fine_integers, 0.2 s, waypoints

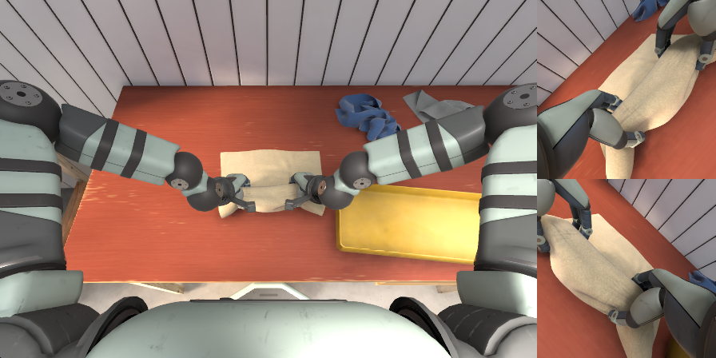R 406 -71 868, -14 22 -97, 98 14 -11, 37, tips 13 16 105, 18 67 105, 4 64 105, -10 72 102. L 400 64 868, -15 -21 -97, -98 14 12, 36, tips 13 -15 105, 18 -64 105, 4 -64 105, -10 -59 102. Base. Head 0 62. Camera 119 0 1514, 47 0 -88, 0 -100 0
40555,-7067,86770,-19079,-21702,-1023,3700,1268,1599,10465,1776,6702,10506,350,6416,10501,-979,7224,10170,40027,6404,86757,19048,-21730,917,3590,1292,-1522,10489,1764,-6389,10528,364,-6355,10539,-1014,-5864,10221,0,0,0,13,10822

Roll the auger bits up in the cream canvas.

41355,-7066,86970,-18424,-20532,763,3561,1261,1667,10397,1775,6595,10551,341,6428,10508,-1071,7137,10208,40827,6405,86957,18374,-20578,-722,3339,1296,-1738,10483,1758,-6245,10494,364,-6268,10531,-1015,-5775,10221,-44,-2,4,36,10801
